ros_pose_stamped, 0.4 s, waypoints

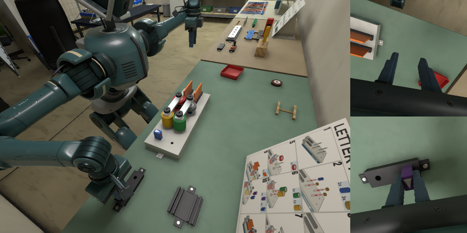R 335 -441 47, 0 -1 -100, 0 -100 1, 17. L 284 265 244, 1 0 -100, -9 100 0, 37. Base. Camera 587 -521 542, -34 63 -70, 90 44 -5
right_pose: {position: {x: 0.3349, y: -0.4415, z: 0.0472}, orientation: {x: 1.000, y: 0.001, z: 0.000, w: 0.007}}
right_gripper: {position: 0.0167}
left_pose: {position: {x: 0.2840, y: 0.2649, z: 0.2436}, orientation: {x: -0.045, y: 0.999, z: 0.001, w: 0.004}}
left_gripper: {position: 0.0371}
base: {forward: 0.0000, left: 0.0000, turn_left: 0.000}

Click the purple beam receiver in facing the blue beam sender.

right_pose: {position: {x: 0.3420, y: -0.4178, z: 0.0992}, orientation: {x: 1.000, y: 0.001, z: 0.000, w: 0.007}}
right_gripper: {position: 0.0000}
left_pose: {position: {x: 0.2838, y: 0.2647, z: 0.2435}, orientation: {x: -0.045, y: 0.999, z: 0.001, w: 0.004}}
base: {forward: 0.0000, left: 0.0001, turn_left: 0.000}
